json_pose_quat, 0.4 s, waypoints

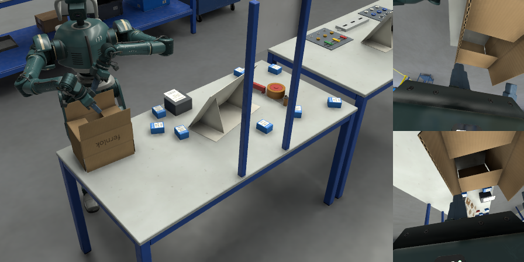R 561 -78 317, -6 50 -86, -99 -13 0, 0. L 386 -56 317, 7 -50 -87, 99 13 0, 0. Base. Camera 2273 -378 1468, -73 33 -60, 42 91 -1
{"right": {"position": [0.561, -0.078, 0.317], "rotation": [0.173, -0.725, 0.637, 0.197], "gripper": 0.000}, "left": {"position": [0.386, -0.056, 0.317], "rotation": [0.195, 0.636, 0.726, -0.171], "gripper": 0.000}, "base": [0.000, 0.000, 0.000]}

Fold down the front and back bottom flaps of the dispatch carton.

{"right": {"position": [0.593, -0.065, 0.277], "rotation": [0.230, -0.704, 0.622, 0.255]}, "left": {"position": [0.354, -0.070, 0.278], "rotation": [0.256, 0.620, 0.707, -0.227]}}
